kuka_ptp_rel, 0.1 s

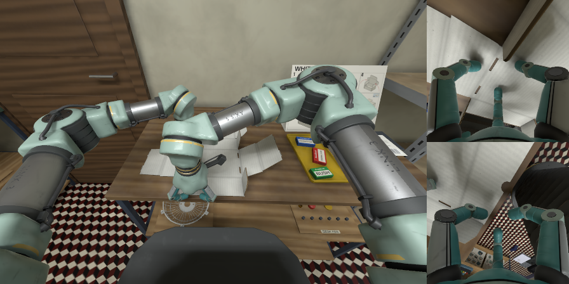R joints 104 2 -100 116 -117 95 86, 360 60 41, 13 0 -99, -99 3 -13, 39, tips 0 -27 133, 24 14 133, -24 14 133. L joints 89 24 -89 87 -127 109 -3, 543 101 14, 1 0 -100, 86 -50 1, 65, tips 0 41 143, 34 -21 143, -35 -20 143. Torso joints 251. Base. Head 1 42. Camera 106 0 474, 75 1 -67, 1 -100 0

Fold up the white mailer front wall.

R: GRIP(39.7)
L: GRIP(78.3)
